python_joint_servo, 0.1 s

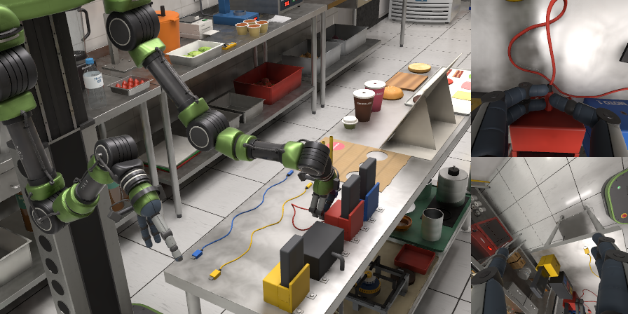R joints -5 4 133 -18 -82 -158, 534 -222 230, 32 0 -95, -88 37 -30, 126, tips 0 -75 146, 12 74 147, -12 74 147. L joints 3 33 60 -40 -91 -97, 652 324 33, -2 0 -100, 3 100 0, 2, tips 0 8 126, 12 -10 130, -12 -11 130. Torso joints 705. Base. Camera 1273 -909 965, -53 70 -47, 82 57 -7
right.servo_j([-0.079, 0.068, 2.320, -0.310, -1.424, -2.752])
right.gripper.move(0.126)
right.move_thumb(0.000, -0.075, 0.146)
right.move_index(0.012, 0.074, 0.147)
right.move_middle(-0.012, 0.074, 0.147)
left.servo_j([0.057, 0.574, 1.053, -0.696, -1.580, -1.688])
left.gripper.move(0.002)
left.move_thumb(0.000, 0.008, 0.126)
left.move_index(0.012, -0.010, 0.130)
left.move_middle(-0.012, -0.011, 0.130)
torso.move(0.705)
base.move(0.000, 0.000, 0.000)

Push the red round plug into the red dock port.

right.servo_j([-0.079, 0.073, 2.311, -0.310, -1.422, -2.752])
left.servo_j([0.057, 0.617, 0.993, -0.696, -1.556, -1.667])
left.gripper.move(0.000)
left.move_thumb(0.000, -0.003, 0.119)
left.move_index(0.012, 0.002, 0.123)
left.move_middle(-0.012, 0.001, 0.123)
